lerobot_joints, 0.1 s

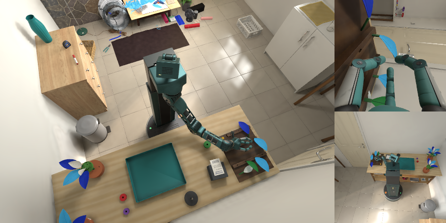R joints -28 36 71 42 -83 -22, 565 449 98, 37 92 -13, 46 -6 89, 27, tips 0 -22 152, 19 11 153, -19 11 152. Torso joints 556. Base. Camera 625 -257 1478, -37 15 -92, 39 92 -1
{"j1.pos": -28.2, "j2.pos": 36.5, "j3.pos": 70.8, "j4.pos": 41.7, "j5.pos": -82.7, "j6.pos": -22.1, "grip.pos": 18, "thumb_x.pos": 0.0, "thumb_y.pos": -21.7, "thumb_z.pos": 151.9, "index_x.pos": 18.7, "index_y.pos": 10.8, "index_z.pos": 152.5, "middle_x.pos": -18.7, "middle_y.pos": 10.8, "middle_z.pos": 152.3, "t1.pos": 555.5, "forward.pos": 0.0, "left.pos": 0.0, "turn_left.pos": 0.0}

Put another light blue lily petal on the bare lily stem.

{"j1.pos": -30.0, "j2.pos": 38.8, "j3.pos": 65.6, "j4.pos": 41.3, "j5.pos": -79.6, "j6.pos": -22.8, "grip.pos": 18, "thumb_x.pos": 0.0, "thumb_y.pos": -21.8, "thumb_z.pos": 151.9, "index_x.pos": 18.8, "index_y.pos": 11.1, "index_z.pos": 152.6, "middle_x.pos": -19.2, "middle_y.pos": 10.6, "middle_z.pos": 152.4, "t1.pos": 555.5, "forward.pos": 0.0, "left.pos": 0.0, "turn_left.pos": 0.0}
